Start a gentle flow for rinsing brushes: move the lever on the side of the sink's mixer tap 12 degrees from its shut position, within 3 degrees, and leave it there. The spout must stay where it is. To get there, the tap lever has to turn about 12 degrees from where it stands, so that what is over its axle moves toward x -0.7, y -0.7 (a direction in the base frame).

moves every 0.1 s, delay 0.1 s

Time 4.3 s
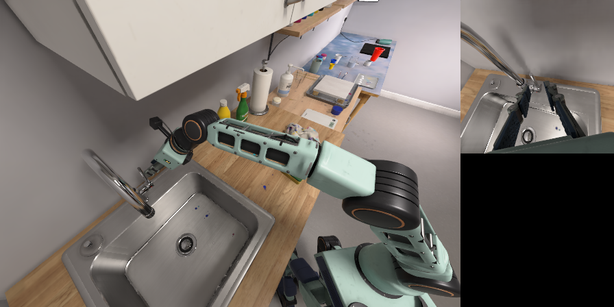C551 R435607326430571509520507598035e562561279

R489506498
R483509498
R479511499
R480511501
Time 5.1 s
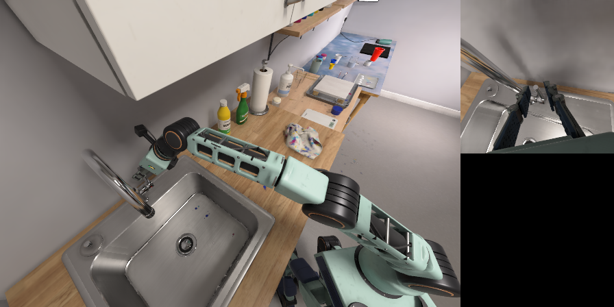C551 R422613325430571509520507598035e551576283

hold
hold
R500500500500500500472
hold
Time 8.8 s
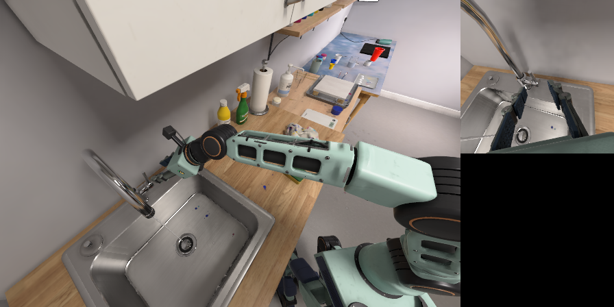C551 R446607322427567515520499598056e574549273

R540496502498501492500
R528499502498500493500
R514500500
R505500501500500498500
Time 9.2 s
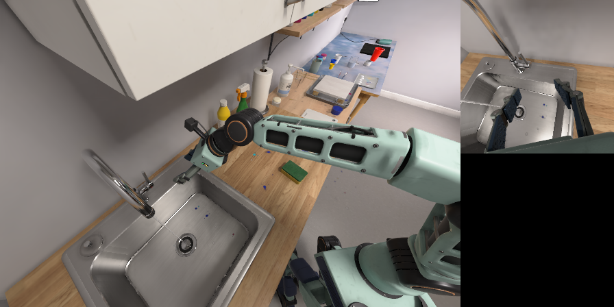C551 R463605323436575514521500598080e584543270

hold
hold
hold
R500500500
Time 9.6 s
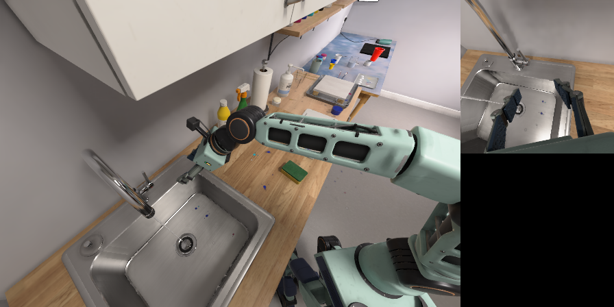C551 R465605323437576514521500598080e584543270

hold
hold
hold
hold
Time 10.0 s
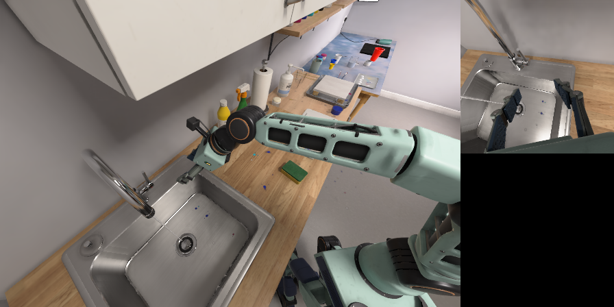C551 R465605323437577514521500598080e584543270

hold
hold
hold
hold
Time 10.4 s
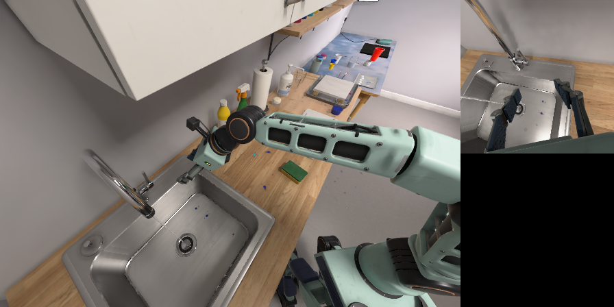C551 R465605323437577514521500598080e584543270

hold
hold
hold
hold
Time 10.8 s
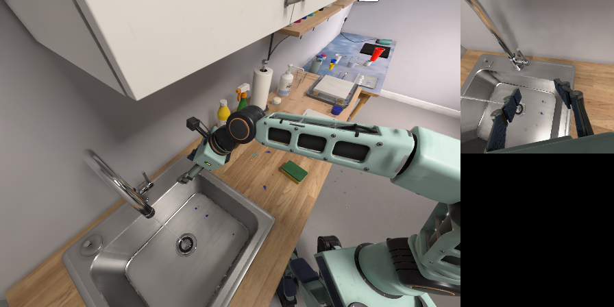C551 R465605323437577514521500598080e584543270

done
